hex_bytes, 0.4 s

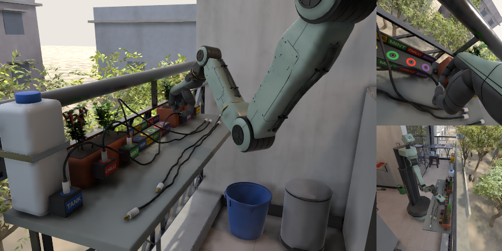R -23 299 1149, 4 100 5, -74 -1 67, 1, tips 22 42 129, 24 69 131, 8 54 75, -13 52 67. Base. Camera 371, 0 28 96, 100 0 0

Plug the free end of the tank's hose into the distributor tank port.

9ED78F7157E2AA8A66FF780B7FF7FF80D801802800800800800800800800800800
